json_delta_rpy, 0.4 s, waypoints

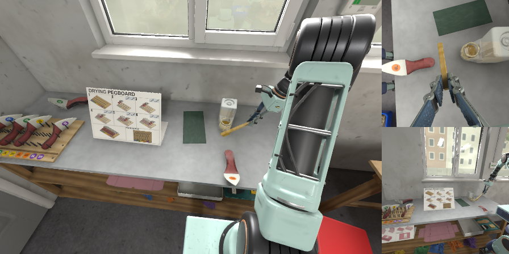R 553 -102 201, 1 32 -95, 99 12 5, 13. Base. Head 6 49. Camera -3 143 762, 66 7 -75, 10 -99 0

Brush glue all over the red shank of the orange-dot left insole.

{"arm": {"position": {"x": -54.1, "y": -32.2, "z": -55.6}, "rotation": {"roll": 17.2, "pitch": 2.4, "yaw": -0.6}, "grip": 0.07}, "head": {"pan": -0.2, "tilt": -0.1}}
